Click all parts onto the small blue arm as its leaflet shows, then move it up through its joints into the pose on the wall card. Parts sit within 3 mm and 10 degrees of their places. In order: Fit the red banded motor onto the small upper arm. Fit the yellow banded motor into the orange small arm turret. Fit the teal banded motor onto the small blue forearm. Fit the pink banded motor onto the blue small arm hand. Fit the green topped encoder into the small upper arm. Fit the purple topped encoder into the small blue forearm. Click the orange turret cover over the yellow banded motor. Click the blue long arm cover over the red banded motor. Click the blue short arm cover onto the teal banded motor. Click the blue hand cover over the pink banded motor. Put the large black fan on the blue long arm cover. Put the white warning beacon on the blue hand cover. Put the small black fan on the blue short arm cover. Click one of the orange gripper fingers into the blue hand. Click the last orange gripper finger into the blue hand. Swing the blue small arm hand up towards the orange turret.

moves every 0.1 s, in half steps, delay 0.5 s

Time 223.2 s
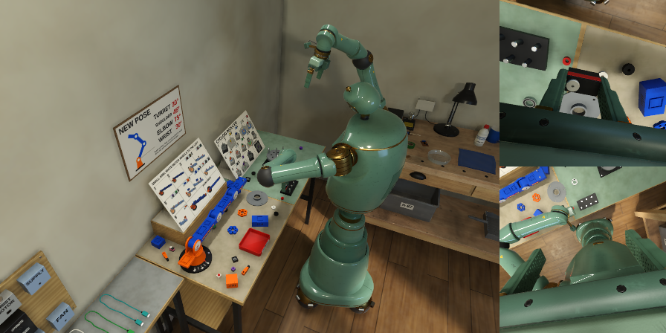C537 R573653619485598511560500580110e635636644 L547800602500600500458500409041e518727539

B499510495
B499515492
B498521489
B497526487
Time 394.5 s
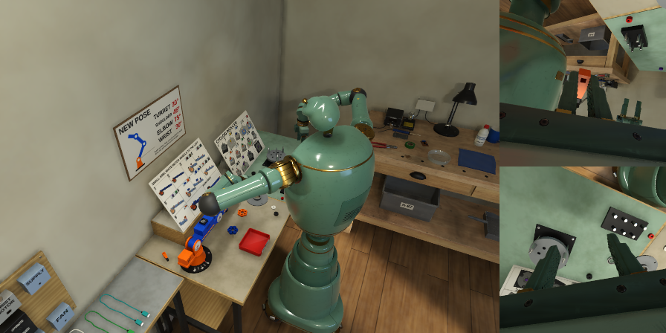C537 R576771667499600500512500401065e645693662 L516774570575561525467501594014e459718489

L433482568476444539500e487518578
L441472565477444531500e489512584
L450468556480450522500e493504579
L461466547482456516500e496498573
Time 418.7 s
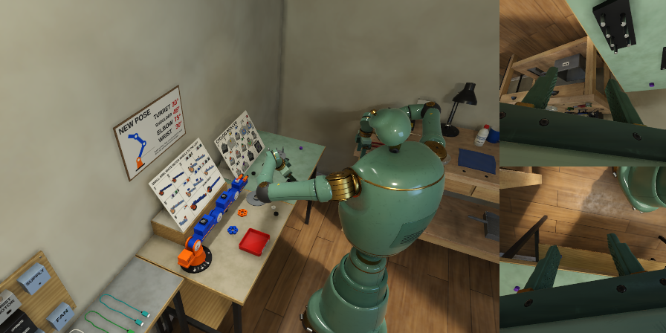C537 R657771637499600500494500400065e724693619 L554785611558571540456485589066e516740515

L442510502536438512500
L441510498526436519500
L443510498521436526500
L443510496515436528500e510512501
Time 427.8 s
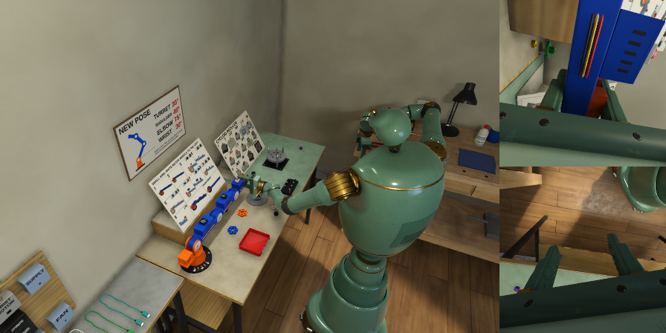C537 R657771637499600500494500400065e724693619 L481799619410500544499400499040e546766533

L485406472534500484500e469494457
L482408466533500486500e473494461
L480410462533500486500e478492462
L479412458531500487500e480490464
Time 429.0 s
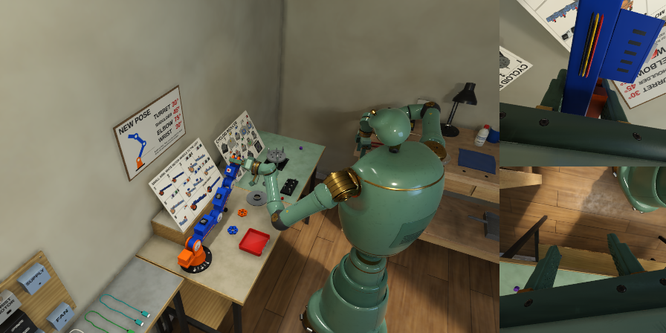C537 R657771637499600500494500400065e724693620 L472749601410502544467431436040e532764507

L471426437531498489500e489486471
L468432433531496489500e490488469
L468434429531496489500
L466438425533496488500
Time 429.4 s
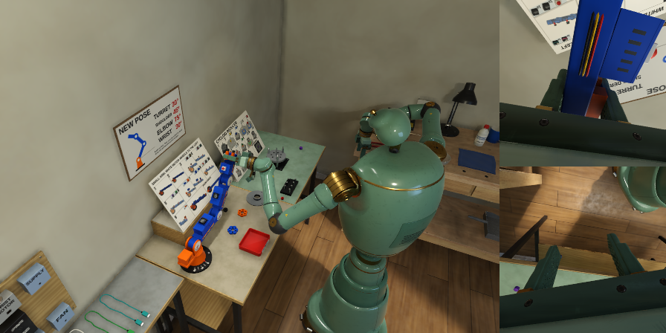C537 R657771637499600500494500400065e724693619 L466734590411502545460451423040e529761500

L465442423533496488500
L467446419531496489500
L469450417531498489500
L472458415533500488500
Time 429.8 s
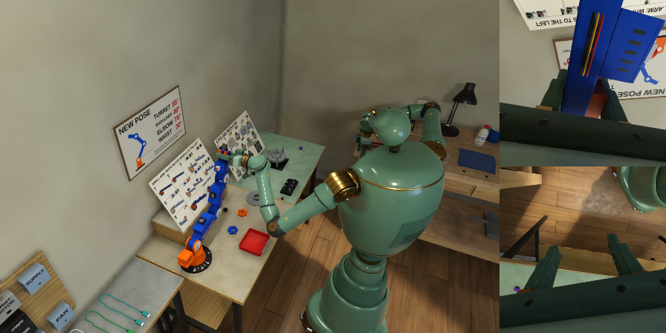C537 R657771637499600500494500400065e724693619 L460721576411502546455474414040e527758493

L476462412533504486500
L476466408531506487500
L474470408530506485500
L470478409530508483500
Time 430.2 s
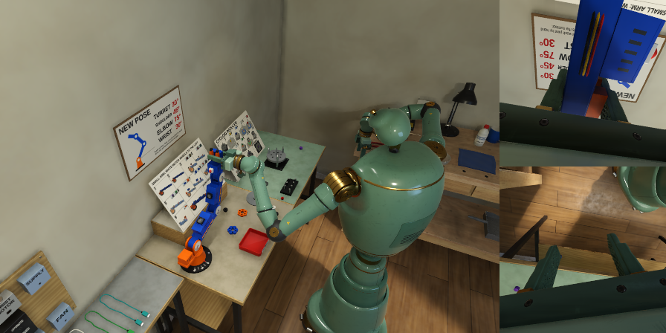C537 R657771637499600500494500400065e724693619 L452711560412502547453499412040e526757485

L468484409530508483500
L464490409530510481500
L460494412530512479500
L454502415529512475500
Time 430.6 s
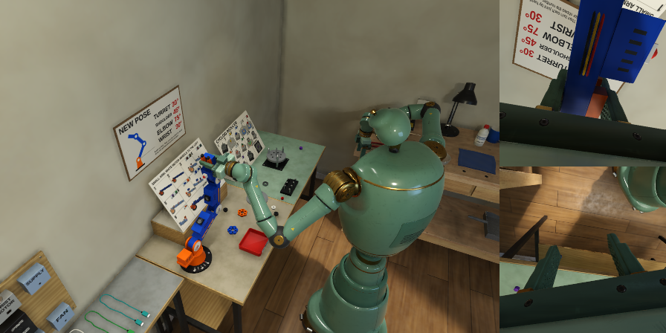C537 R657771637499600500494500400065e724693619 L446705542416502555447525419040e528755476

L451508417529512473500e487480495
L447516421529514471500
L444522428529516469500
L440528434528516467500
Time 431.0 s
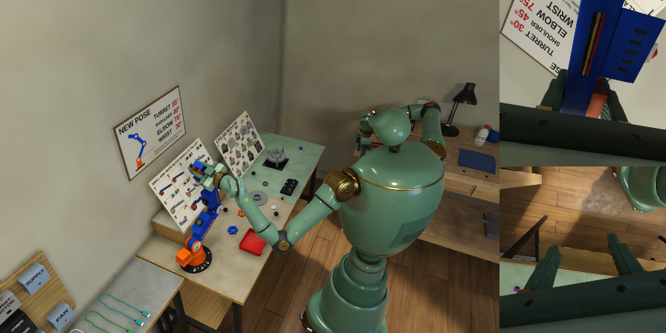C537 R657771637499600500494500400065e724693619 L438703525424501565444549433040e529752468

L441532442526516467500
L455528459519516474500
L473518473512512481500
L490506483507508489500
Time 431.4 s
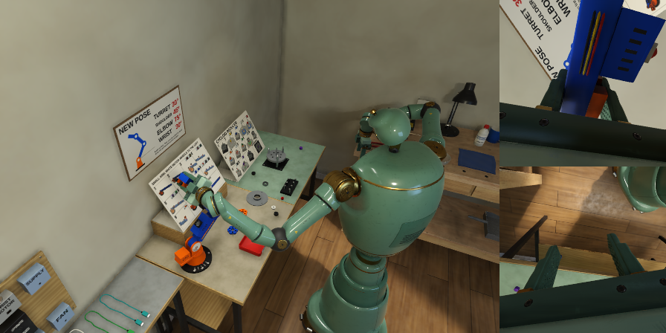C537 R657771637499600500494500400065e724693619 L426707511434501575448572454040e524745468

L501500490
hold
hold
hold
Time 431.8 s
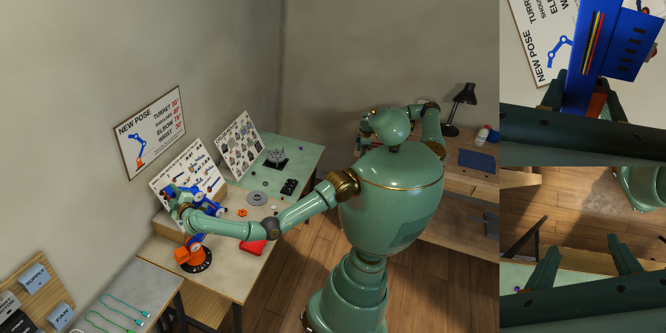C537 R657771637499600500494500400065e724693619 L416713503443500582458586470040e517732471

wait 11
L505498493502504496526
hold
hold
hold
hold
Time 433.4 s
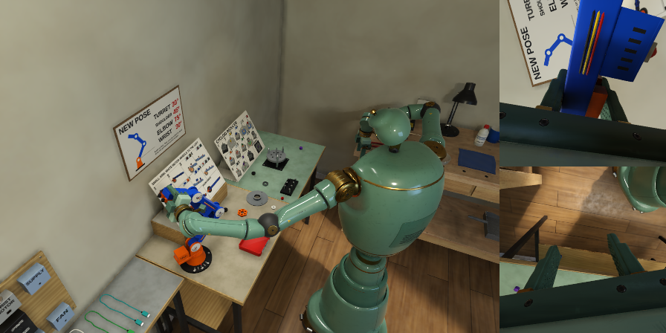C537 R657771637499600500494500400065e724693619 L415714503443500582459586471040e516730471

L498500504498498502500
hold
L510500485498498502500
L524500463
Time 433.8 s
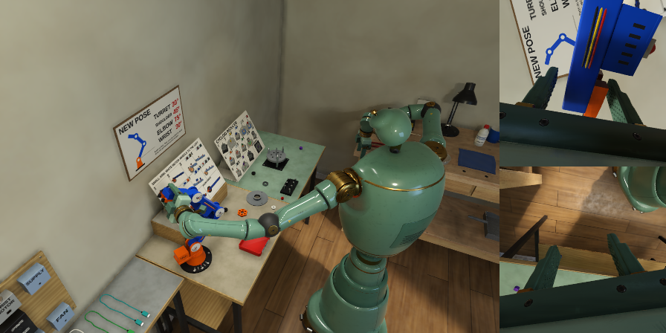C537 R657771637499600500494500400065e724693620 L416713502444500583459587472066e516729471

L534500448
L542500443
L550508440500502498500
L558522441498502496500
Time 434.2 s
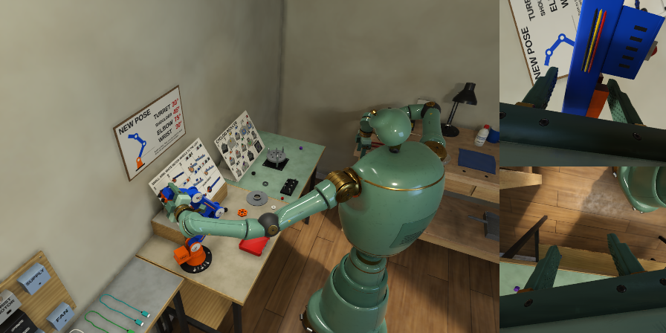C537 R657771637499600500494500400065e724693619 L416713501443500582458586471066e517730470

L572546446493502493500
L587570452491502489500
L594582455491502487500
L594584455491504487500
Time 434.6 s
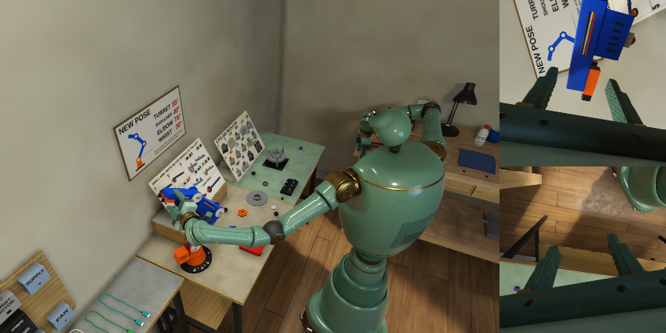C537 R657771637499600500494500400065e724693619 L425714489443501582459586471066e522737465

L596586457489504487500
L596586457489504487500
L592582458491504487500
L584576460491504487500
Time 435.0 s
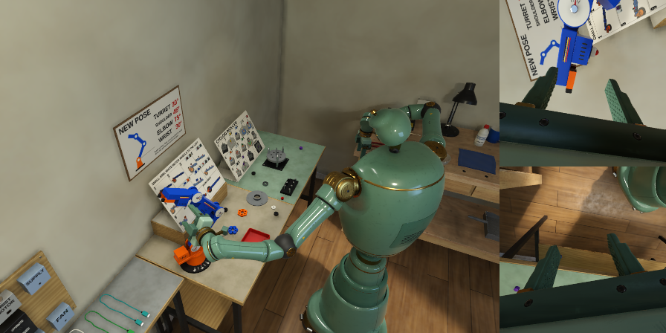C537 R657771637499600500494500400065e724693619 L442727478444510582465587465066e535751458

L567560470493504491500
L548544481495504492500
L525524491
L508508497
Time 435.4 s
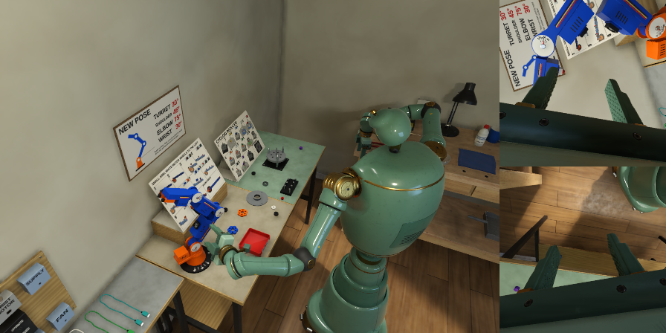C537 R657771637499600500494500400065e724693619 L462746468446522581473587458066e553761452

hold
hold
L483484508500500502500
L462464518503498506500
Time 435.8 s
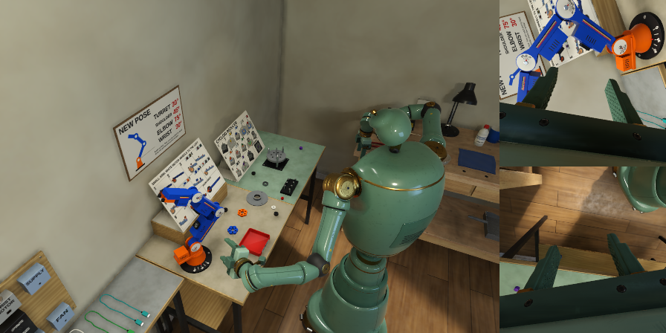C537 R657771637499600500494500400065e724693619 L473755464448528581477586455066e563763449

L441446529507498509500e443488516
L427434534509498511500e430480522
L418424539509498511500e422470523
L414420540509498513500
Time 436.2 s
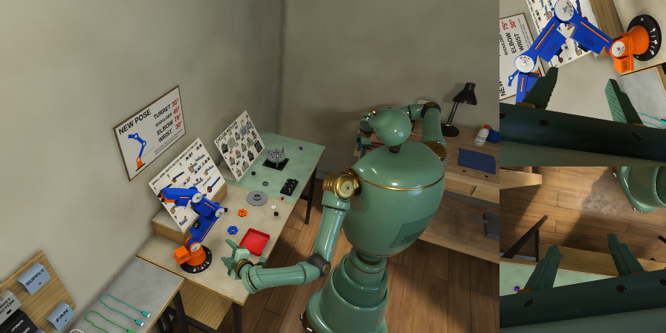C537 R657771637499600500494500400065e724693619 L472754464449528581476586455066e562763449

L412418540511496513500
L412418540511496513500
L412418540511496513500
L416422540509496513500
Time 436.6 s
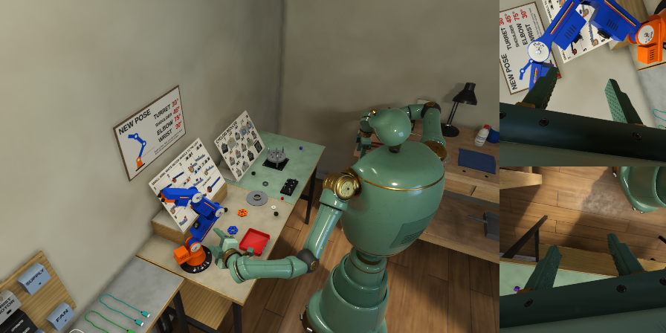C537 R657771637499600500494500400065e724693619 L457741471447519582470587460066e548758453

L426438542507496509500
L437458547505496506500
L451478546502498504500
L463492544
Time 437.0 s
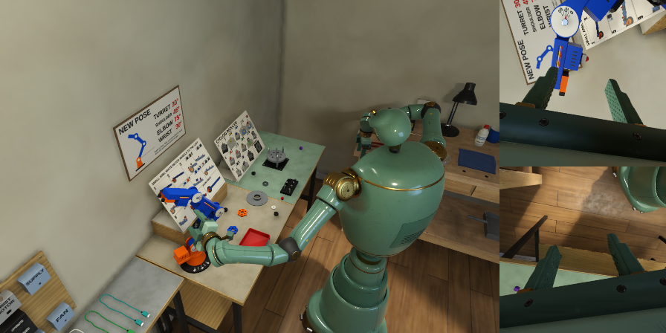C537 R657771637499600500494500400065e724693619 L438723481445507583462587468066e531747459

L467498544
L469500544
L472500541
L476500535
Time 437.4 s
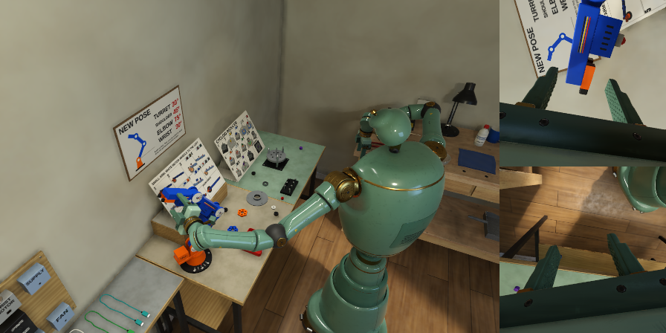C537 R657771637499600500494500400065e724693619 L424714491444501583458586470066e521736466

L486500520
hold
hold
hold
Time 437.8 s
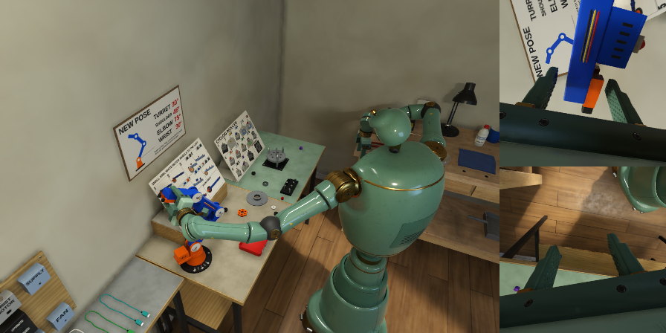C537 R657771637499600500494500400065e724693619 L417713500443501582458586471066e517731470

hold
hold
L502500500
hold
hold
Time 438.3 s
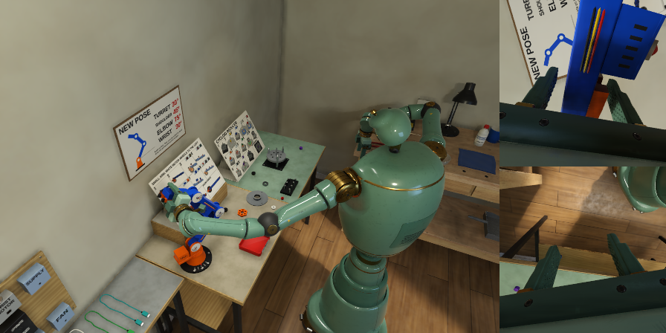C537 R657771637499600500494500400065e724693619 L415713503443501582458586470066e516729471

hold
L500500500500500500460
L500500500500500500460
L502500500500500500460
L502498500500500500460
hold
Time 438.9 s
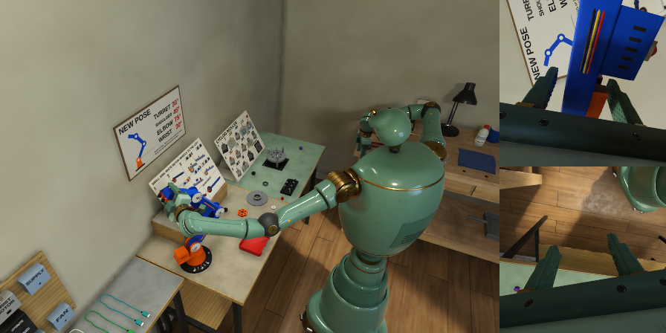C537 R657771637499600500494500400065e724693619 L415714503443501582458586470066e516730471

hold
hold
hold
hold
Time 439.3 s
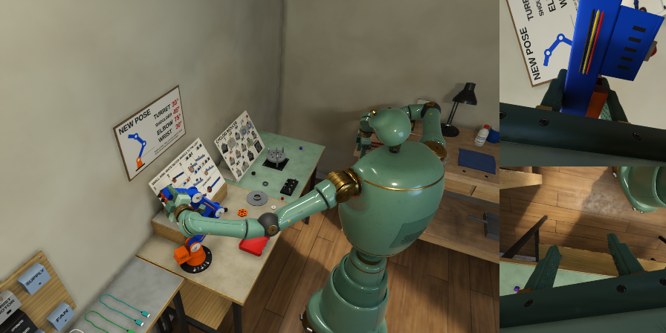C537 R657771637499600500494500400065e724693619 L415714503443501582458586470040e516730471

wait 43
L504494502502504498500
L512486503504510496500
L517482504504512496500
hold
hold
hold
L510488497
hold
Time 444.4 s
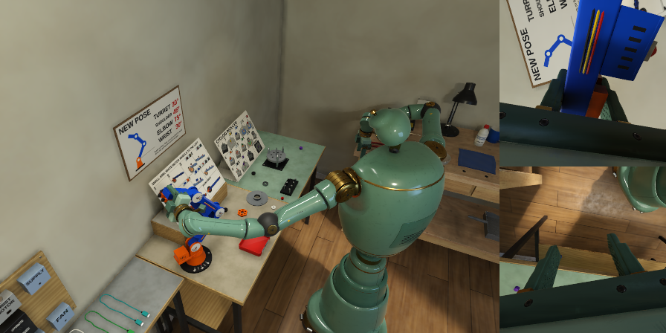C537 R657771637499600500494500400065e724693619 L415713504445501584458586471040e515729471

hold
hold
hold
hold
hold
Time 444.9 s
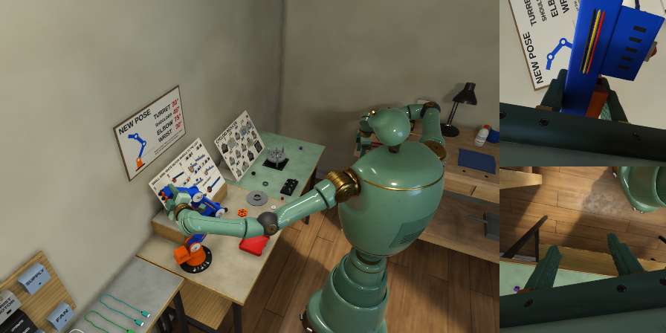C537 R657771637499600500494500400065e724693619 L416713504446501584457586471040e515729472

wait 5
L509488495506506495526
hold
hold
hold
L498504502500500498500
L494508505496496502500
L500508496494496505500
L513504474
L527500455
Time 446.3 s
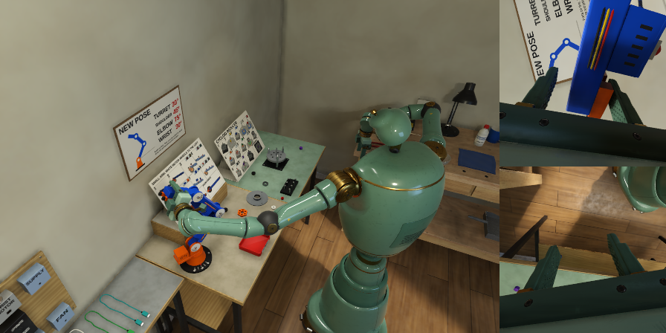C537 R657771637499600500494500400065e724693620 L417711503448500585458587474066e515727471

L534500446
L540502441
L549510438498500498500
L562526439495500494500
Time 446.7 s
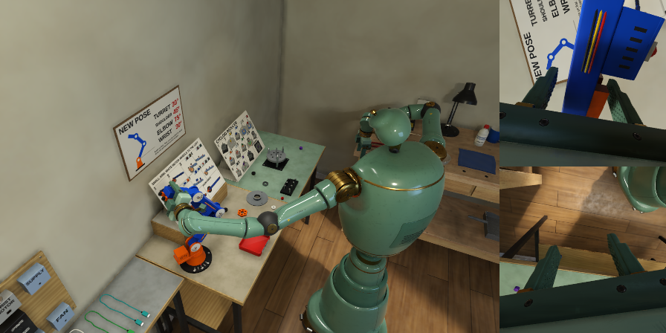C537 R657771637499600500494500400065e724693619 L417713503446502584457585471066e516729471

L576552445493502491500
L587572450491502489500
L593582451491502489500
L593584453489504487500
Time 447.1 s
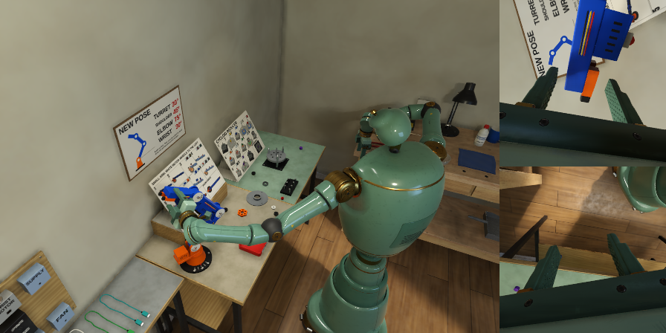C537 R657771637499600500494500400065e724693619 L425713491446502584457585470066e521736465

L595586453489504487500
L593584453489504487500
L590580456489504487500
L578570461491502489500
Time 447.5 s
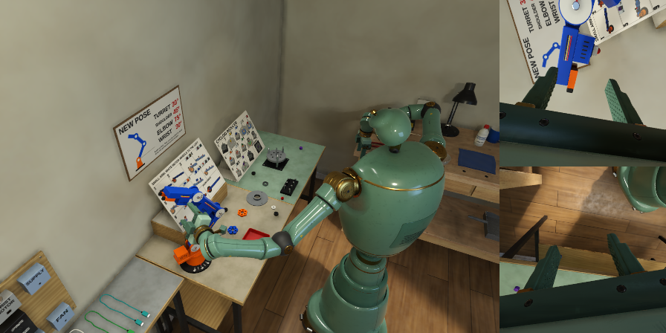C537 R657771637499600500494500400065e724693619 L441725479446511583463586465066e535750458

L561554469493502491500
L540538481
L519518492
L506506497498502498500
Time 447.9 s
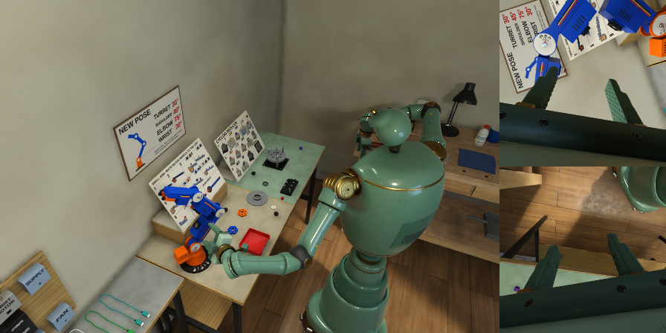C537 R657771637499600500494500400065e724693619 L461744468448523582470586458066e552760452

hold
hold
L483482510502500502500
L462464520507500505500
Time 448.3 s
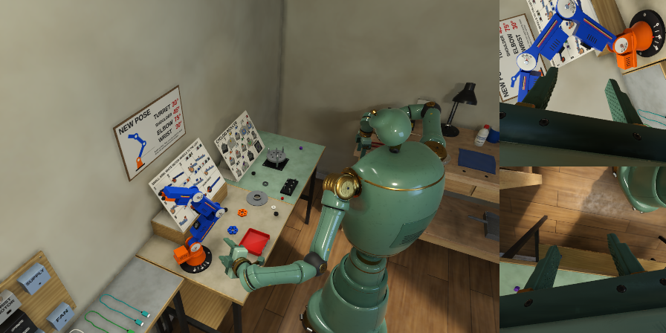C537 R657771637499600500494500400065e724693619 L472754463450529581474585454066e561763449

L441448531509500507500
L428434536509498509500e432478522
L418422541509498511500
L414420544511498513500
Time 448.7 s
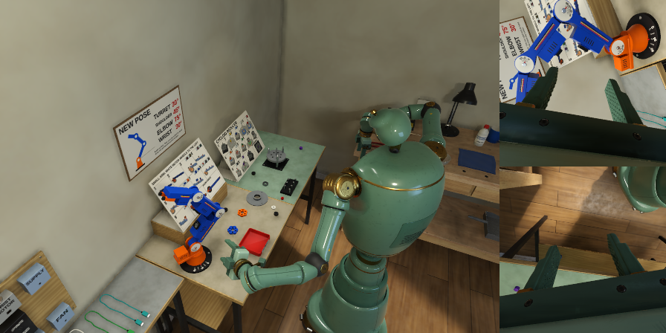C537 R657771637499600500494500400065e724693619 L472754463450530582474585454066e559762449

L412418544511498513500
L412418542511496513500
L414418542511496513500
L416422544511496513500
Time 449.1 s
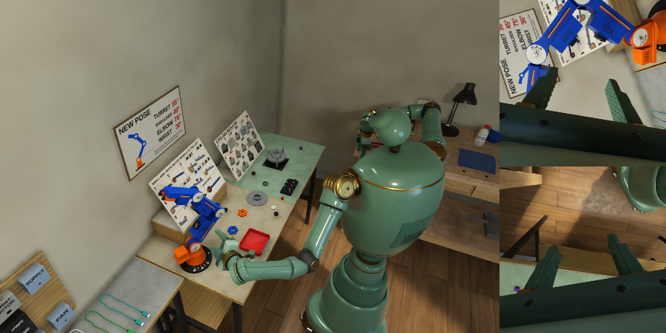C537 R657771637499600500494500400065e724693619 L459742470449521583469586459066e545756453

L427438546507496509500
L439458549505498506500
L453478547502498504500
L463492544502498502500
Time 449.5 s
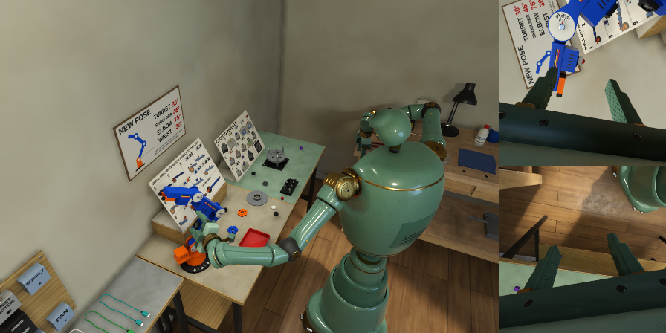C537 R657771637499600500494500400065e724693619 L440724480447509585462586467066e529745459

L469500544
L471500546
L473500543
L478500535
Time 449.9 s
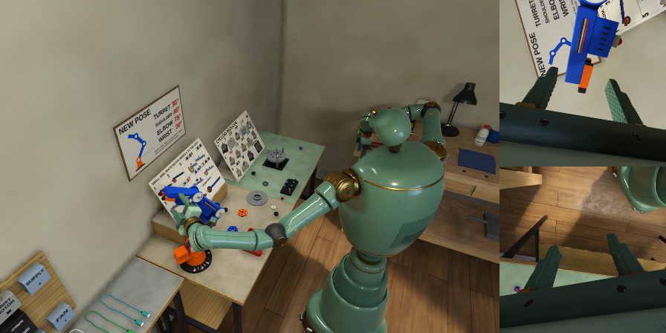C537 R657771637499600500494500400065e724693619 L425713490447502585457586471066e519733466

L486500520
hold
hold
hold
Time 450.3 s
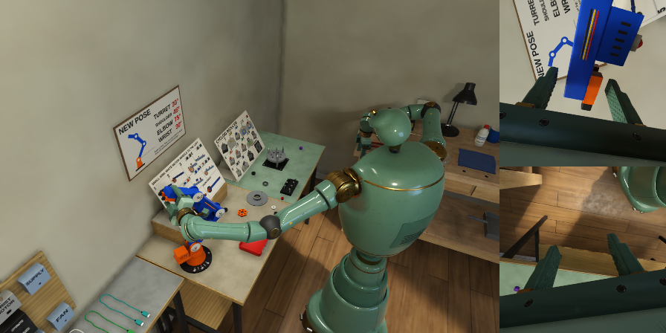C537 R657771637499600500494500400065e724693619 L418712500446501584457586471066e516729471

L502500500500500500460
L502500500500500500460
L500500500500500500460
L500500500500500500461
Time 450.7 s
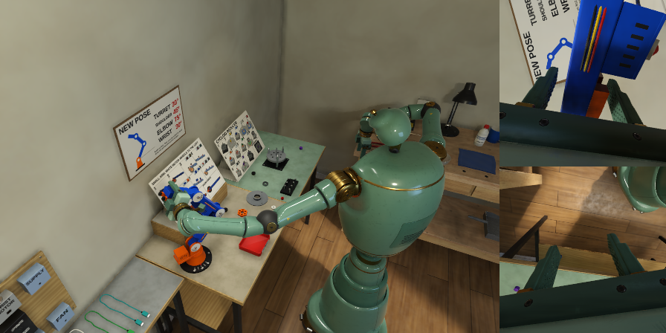C537 R657771637499600500494500400065e724693619 L416713504446501584457586471066e515727472

hold
hold
hold
hold
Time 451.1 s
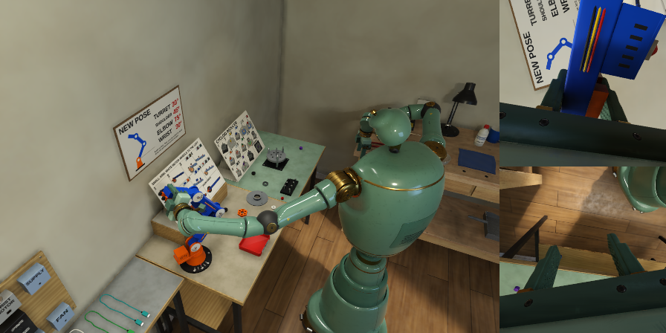C537 R657771637499600500494500400065e724693619 L416713504446501584457586471039e515727472

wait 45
L502496502
L504492504500500500500
L509490505502500498500
L511486507504500496500
L511486507
L511486507505500493500
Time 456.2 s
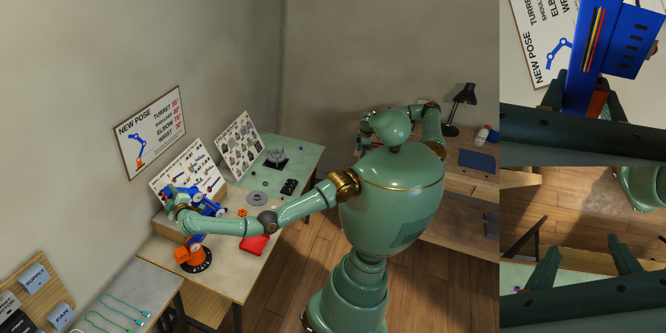C537 R657771637499600500494500400065e724693619 L416713504446501584457586471040e515727472

L509486505
hold
hold
L504490502505500491500
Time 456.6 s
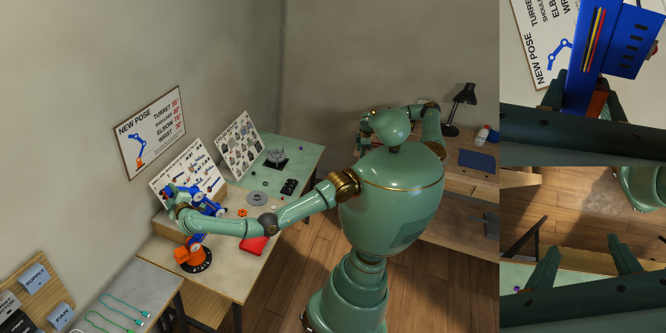C537 R657771637499600500494500400065e724693620 L417712505446501584456585471040e516730471

L502494500507500491500
L498500498507500491500
L496504496
L496506496505500493500
L496506496
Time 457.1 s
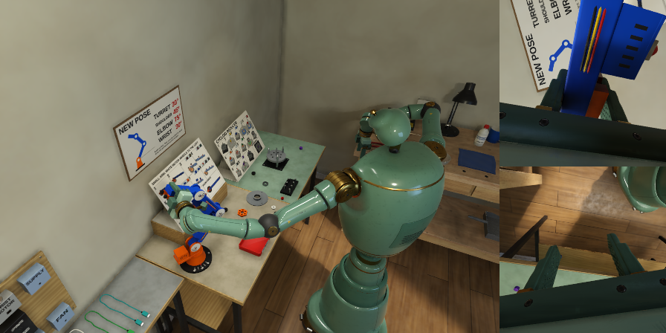C537 R657771637499600500494500400065e724693619 L418711505446501584457585471040e516731471

hold
hold
hold
hold
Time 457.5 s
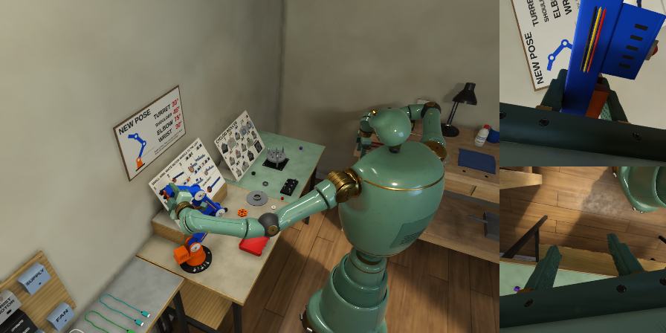C537 R657771637499600500494500400065e724693619 L417712505446501584460588473040e516729472

hold
hold
hold
hold
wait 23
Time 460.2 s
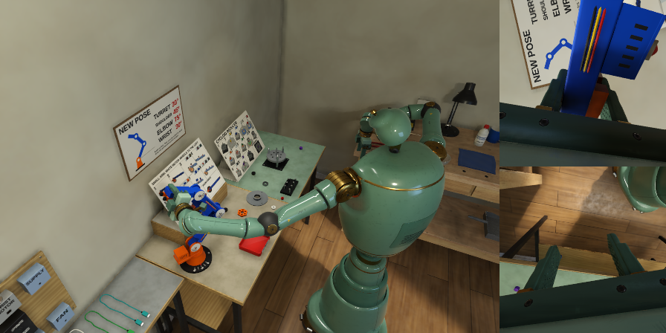C537 R657771637499600500494500400065e724693619 L417713505446501584461589474040e516729472

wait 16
L500496500498498502500
L502492500496498504500
L502492500497500506500
L502492502497500506500
hold
hold
hold
hold
hold
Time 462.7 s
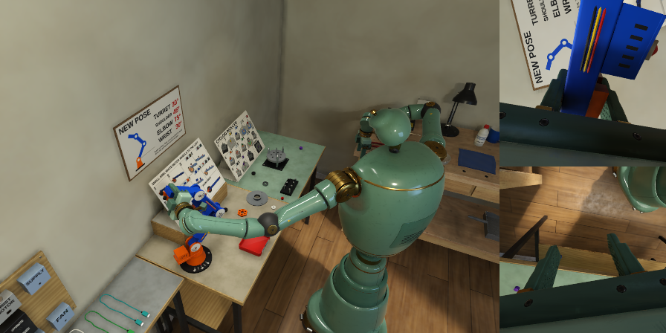C537 R657771637499600500494500400065e724693620 L417712505446501584459587473040e516729471

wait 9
L500498500500500500526
hold
hold
hold
hold
L500500498
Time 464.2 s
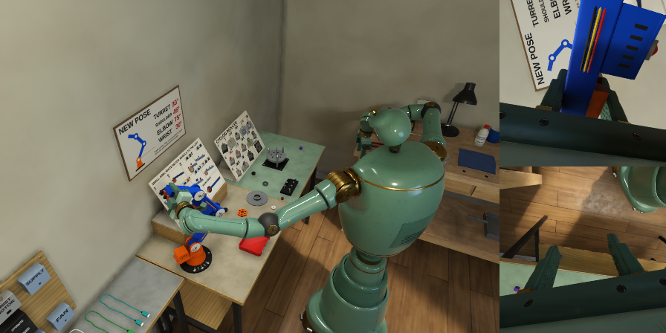C537 R657771637499600500494500400065e724693619 L417712505446501584458586472040e516729471

L501500494
L514498478
L528498459
L534498446
L540500441
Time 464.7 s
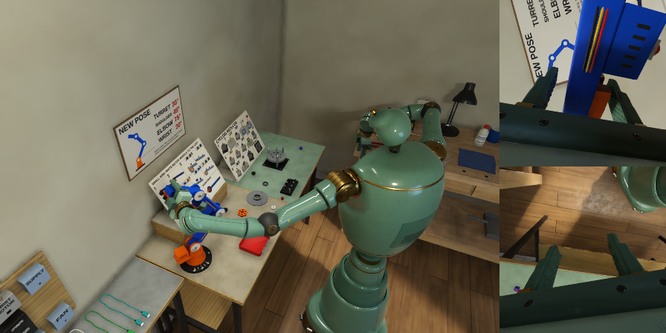C537 R657771637499600500494500400065e724693619 L417712505446501584458586472066e516729471

L547510438500500498500
L558524439498500496500
L572546444493500493500
L585568448489502489500
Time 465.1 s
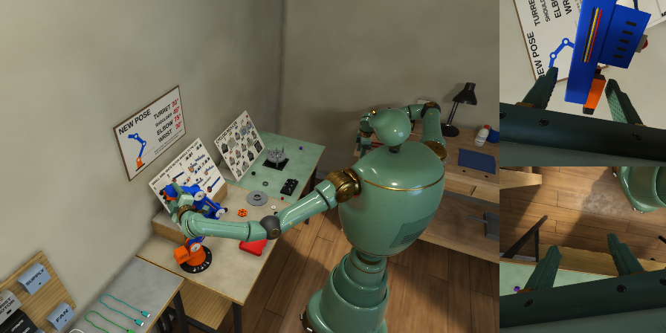C537 R657771637499600500494500400065e724693619 L422711497446501584458586472066e518733468

L591582452488502485500
L593586451488502485500
L593586451488502485500
L593584453488502485500
